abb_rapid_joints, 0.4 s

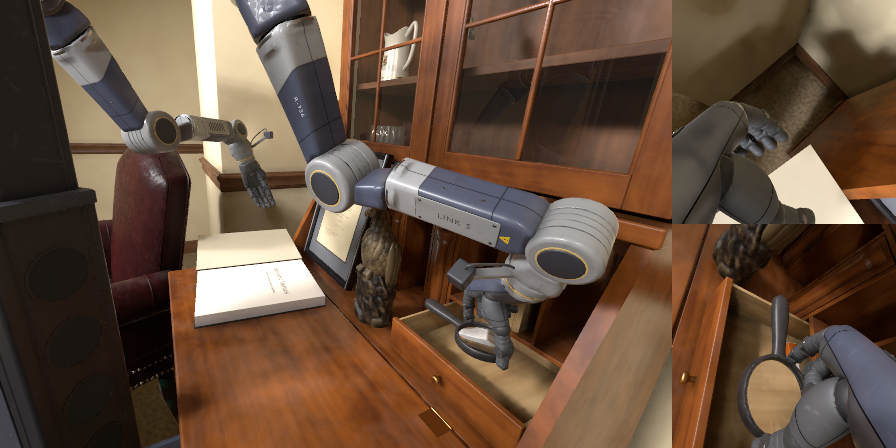R joints 70 29 49 62 10 -103 -136, 134 -574 817, 6 -13 -99, 92 38 0, 54, tips 15 1 125, 15 93 126, 6 45 63, -10 43 56, -22 41 51. L joints -12 43 14 44 10 -73 37, 596 42 877, -32 -63 -71, -76 -28 59, 70, tips 15 -4 125, 21 -89 126, 4 -89 125, -12 -90 122, -27 -92 108. Torso joints 699. Camera -335 -458 1127, 92 26 -31, 29 -96 4
T_ROB_R: MoveAbsJ [69.6,28.5,49.3,61.6,10.3,-103.1,-135.8], vmax, fine, tool0;
T_ROB_R: g_MoveTo 53.7;
T_ROB_R: Set_thumb [15.1,0.6,125.1];
T_ROB_R: Set_index [14.9,93.1,126.1];
T_ROB_R: Set_middle [6.1,45.4,63.0];
T_ROB_R: Set_ring [-9.7,43.0,56.2];
T_ROB_R: Set_little [-22.0,41.4,50.8];
T_ROB_L: MoveAbsJ [-12.4,42.9,13.6,43.9,10.5,-73.5,37.4], vmax, fine, tool0;
T_ROB_L: g_MoveTo 70.4;
T_ROB_L: Set_thumb [15.4,-4.0,124.7];
T_ROB_L: Set_index [20.9,-89.5,125.8];
T_ROB_L: Set_middle [3.9,-89.3,125.2];
T_ROB_L: Set_ring [-12.5,-90.0,121.6];
T_ROB_L: Set_little [-27.4,-91.9,108.2];
Set_torso [699.1];

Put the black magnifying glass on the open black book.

T_ROB_R: MoveAbsJ [67.9,24.6,50.3,67.1,12.5,-105.8,-136.3], vmax, fine, tool0;
T_ROB_R: g_MoveTo 38.4;
T_ROB_R: Set_thumb [16.5,28.9,124.1];
T_ROB_R: Set_index [16.7,64.7,125.2];
T_ROB_R: Set_middle [6.1,45.4,62.9];
T_ROB_R: Set_ring [-9.8,43.2,56.1];
T_ROB_R: Set_little [-21.8,41.4,50.7];
T_ROB_L: MoveAbsJ [-12.4,42.9,13.7,43.9,10.5,-73.5,37.3], vmax, fine, tool0;
T_ROB_L: Set_index [20.9,-89.6,125.8];
T_ROB_L: Set_middle [3.9,-88.8,125.2];
T_ROB_L: Set_ring [-12.5,-89.3,121.5];
T_ROB_L: Set_little [-27.0,-92.0,108.2];
